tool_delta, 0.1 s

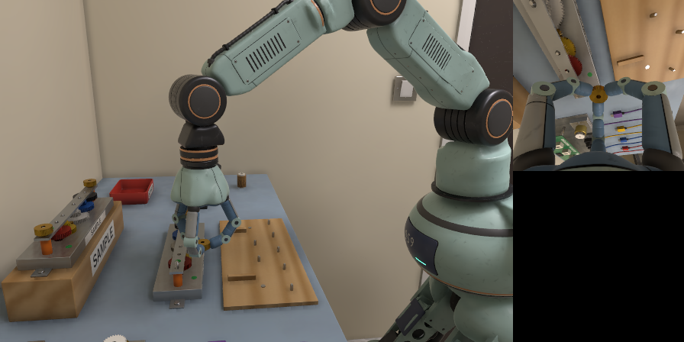R -89 310 582, 0 100 0, 78 -1 -63, 19, tips 0 -18 132, 16 9 132, -15 8 132. Base. Camera 1236, 0 28 96, 100 -1 0

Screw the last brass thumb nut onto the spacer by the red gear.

R477488495501500454485t500503499i494496496m505497497
